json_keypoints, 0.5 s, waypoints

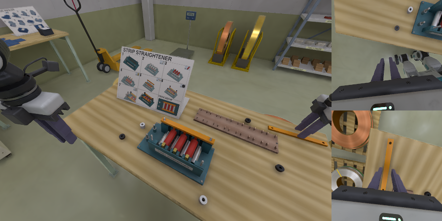R 540 -570 37, 0 0 -100, -95 32 0, 34. L 332 328 178, 0 0 -100, -7 -100 0, 18. Base. Camera 151 8 516, 70 7 -72, 10 -100 0
{"right": {"points": [540.6, -570.5, 157.1, 565.8, -579.0, 37.0, 514.5, -561.4, 37.3]}, "left": {"points": [332.0, 328.8, 297.8, 330.7, 309.4, 177.8, 333.3, 347.3, 177.7]}, "base": [0.0, 0.0, 0.000]}

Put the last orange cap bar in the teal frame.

{"right": {"points": [542.5, -571.8, 133.8, 568.2, -581.0, 13.8, 516.9, -563.4, 13.7]}, "left": {"points": [331.9, 328.9, 297.8, 330.5, 309.5, 177.9, 333.1, 347.4, 177.7]}, "base": [0.0, -0.1, 0.000]}
